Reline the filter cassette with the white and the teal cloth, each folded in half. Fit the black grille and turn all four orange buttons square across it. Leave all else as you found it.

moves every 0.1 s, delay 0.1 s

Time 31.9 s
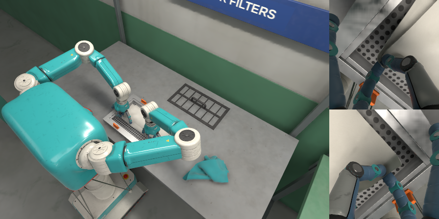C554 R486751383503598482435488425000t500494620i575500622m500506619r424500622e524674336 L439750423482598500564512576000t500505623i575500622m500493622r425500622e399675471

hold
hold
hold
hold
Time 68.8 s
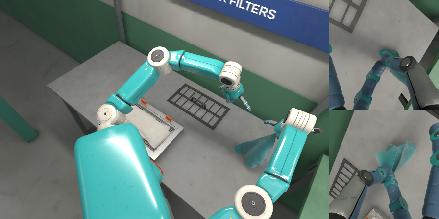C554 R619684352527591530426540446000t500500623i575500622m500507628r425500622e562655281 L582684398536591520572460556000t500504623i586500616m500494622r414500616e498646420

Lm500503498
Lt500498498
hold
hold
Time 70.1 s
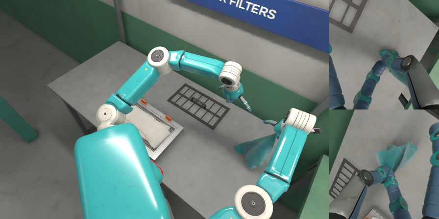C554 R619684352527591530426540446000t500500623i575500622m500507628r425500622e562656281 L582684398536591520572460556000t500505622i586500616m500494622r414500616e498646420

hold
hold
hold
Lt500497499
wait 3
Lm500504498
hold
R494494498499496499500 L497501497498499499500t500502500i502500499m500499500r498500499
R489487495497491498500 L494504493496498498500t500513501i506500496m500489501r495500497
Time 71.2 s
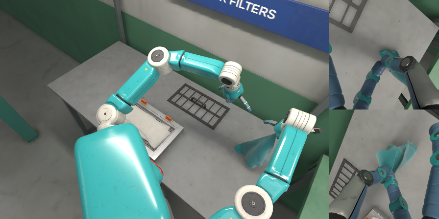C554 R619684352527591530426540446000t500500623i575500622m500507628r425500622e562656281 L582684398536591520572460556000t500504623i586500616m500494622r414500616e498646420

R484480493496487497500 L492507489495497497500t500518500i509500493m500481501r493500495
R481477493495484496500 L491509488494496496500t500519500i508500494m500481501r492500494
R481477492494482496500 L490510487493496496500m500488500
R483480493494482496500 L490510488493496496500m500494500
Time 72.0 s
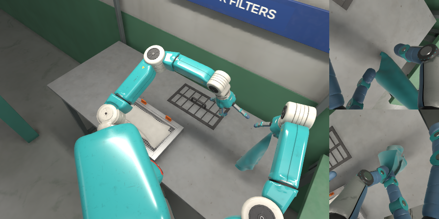C554 R607670347523593529463536415000t500500623i575500622m500507628r425500622e562647272 L576692389543590508562464570040t500527623i596500609m500474623r404500609e494649427

R491494496494483496500 L492508490495497497500
R491495496495483496500 L492507490495497497500
R492495495495482497500 L493507490495497497500
R492495496495482497500 L493507490495497497500
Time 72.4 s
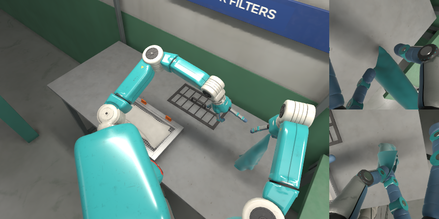C554 R603668345521594527489530405000t500500623i575500622m500507628r425500622e562646270 L573696384547588503556467576040t500527623i596500609m500473623r404500609e492651429

R492495496495482496500 L492508490494497497500
R492495496495482496500 L492507490494497497500
R491495495495483496500 L492507489495497497500
R491495496495483496500 L492508489495497497500
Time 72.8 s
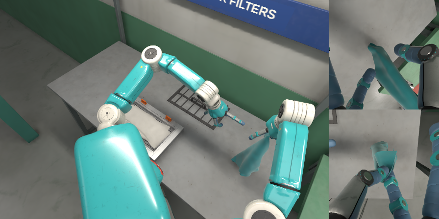C554 R600667343519595525517522404000t500500623i575500622m500507628r425500622e562645269 L570700380551586498551472581040t500527623i596500609m500473623r404500609e490653431

R492495496495482497500 L492508490495497497500
R492495496495482497500 L492508490494497497500
R493496496495482497500 L492508490494496497500e498504503
R493496496495482497500 L492508489494496497500e498502502
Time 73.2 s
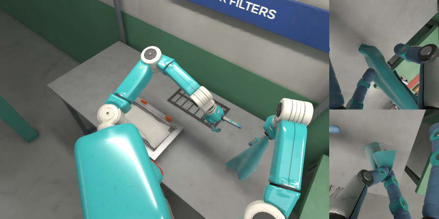C554 R597665341518596523542513410000t500500623i575500622m500507628r425500622e562644268 L567704375555583493546476585040t500527623i596500609m500473623r404500609e489656433

R493497497495482497500 L491508488494497496500
R494498497496482497500 L491509488494497496500
R494498497496482497500 L491509488494496496500
R495499497496482497500 L491510487494496497500
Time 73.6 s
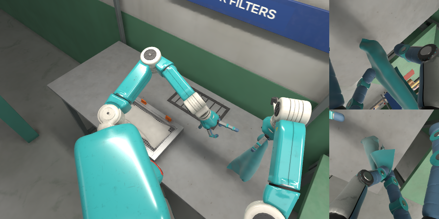C554 R594665340516597521566505425000t500500623i575500622m500507628r425500622e562644268 L564708370560579489540482590040t500527623i596500609m500473623r404500609e488657434

R495499497496482497500 L491510487494496497500
R494499497496482497500 L491510488494496496500
R494498497496482498500 L491509488494496496500
R495498497496482498500 L491509488494496496500
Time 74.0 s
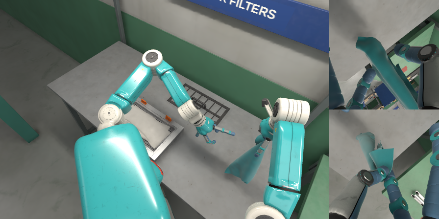C554 R592665339515597519584498445000t500500623i575500622m500507628r425500622e562644267 L561713365565575486534489593040t500527623i596500609m500473623r404500609e490662435

R495498498496482497500 L491510488493496496500
R495499498496482497500 L491510487493497497500
R495498498497484498500 L492508489495497497500e505522502
R496498498497487498500 L494506492497497497500e505522501
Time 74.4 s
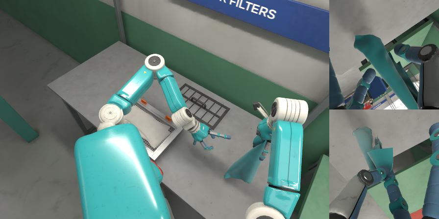C554 R590665338514598517595492470000t500500623i575500622m500507628r425500622e562644267 L557717360570569482528497596040t500527623i596500609m500473623r404500609e492669435

R497499498498493499500 L496503495498499498500e503513499
R498499499 Le500506501
hold
L499499500
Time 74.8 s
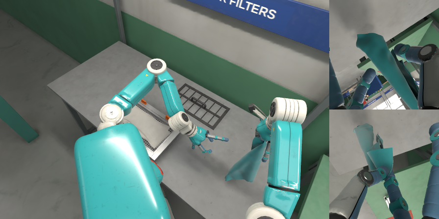C554 R590665337513598516598490482000t500500623i575500622m500507628r425500622e563644267 L556719357572567481526500597040t500527623i596500609m500473623r404500609e493675436

hold
hold
hold
hold
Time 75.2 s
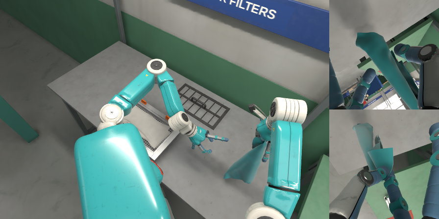C554 R590665337513598516598490482000t500500623i575500622m500507628r425500622e562644267 L556719357572567481526500597040t500527623i596500609m500473623r404500609e493675436

hold
hold
hold
hold
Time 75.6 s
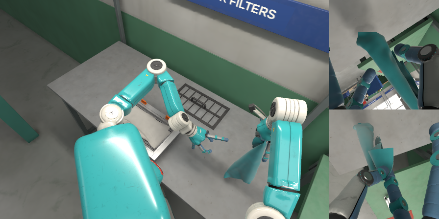C554 R590665337513598516598490482000t500500623i575500622m500507628r425500622e562644267 L556719357572567481526499597040t500527623i596500609m500473623r404500609e493675436

hold
hold
hold
hold
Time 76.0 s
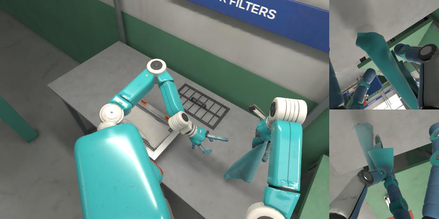C554 R590665337513598516598490482000t500500623i575500622m500507628r425500622e562644267 L556719357572567481526499597040t500527623i596500609m500473623r404500609e493675436

hold
hold
hold
hold
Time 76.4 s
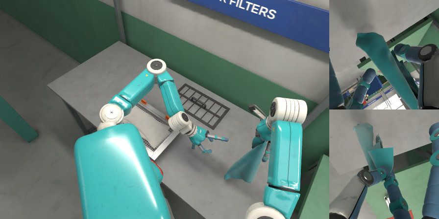C554 R590665337513598516598490482000t500500623i575500622m500507628r425500622e563644267 L556719357572567481526499597040t500527623i596500609m500473623r404500609e493675436

hold
hold
hold
hold
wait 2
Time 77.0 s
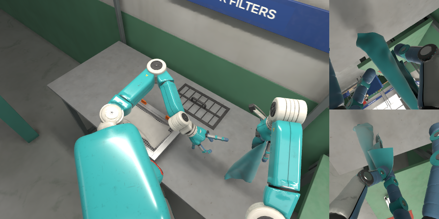C554 R590665337513598516598490482000t500500623i575500622m500507628r425500622e563644267 L556719357572567481526499597040t500527623i596500609m500473623r404500609e493675436

hold
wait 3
R491498502500497500500 L495496508502501504500t500499500m500501500
R482498504501495499500 L490494518505502508500m500503499
R473497507501493499500 L485492527508504510500t500495498i498500501m500508497r502500501e476475512
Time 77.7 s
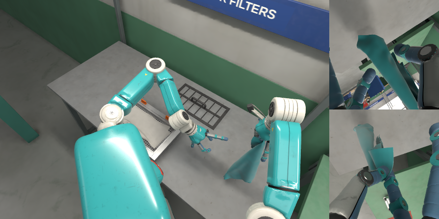C554 R587665338513598516598490485000t500500623i575500622m500507628r425500622e562644267 L555719360569570482527498596039t500526623i596500609m500474623r404500609e492674436

R467497508501491500500 L481491533510506513500t500499500i500500499m500501500r500500499e471473512
R464497509501490500500 L480490536510506515500t500497499i499500501m500505499r501500501e470475510
R464497509501490499500 L480491537510506515500t500501501i502500499m500498501r498500499e472480508
R464497509501490499500 L480492536511506515500t500497499i499500501m500504499r501500501e476484506
